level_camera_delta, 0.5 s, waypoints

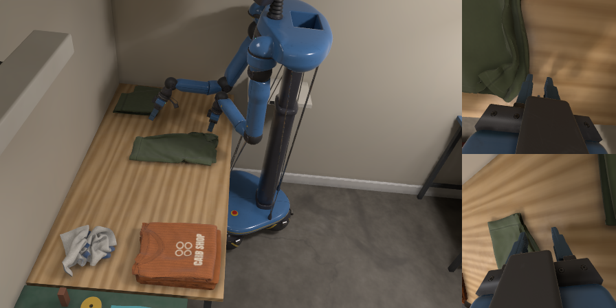R -319 1381 1838, -45 83 -32, 2 37 93, 50. L 21 1442 1854, -21 98 0, 14 3 99, 26. Base. Camera 1479, 7 66 75, 100 -10 0

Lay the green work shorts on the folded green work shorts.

R535478538490526485510 L498456500509501506506 B500500500
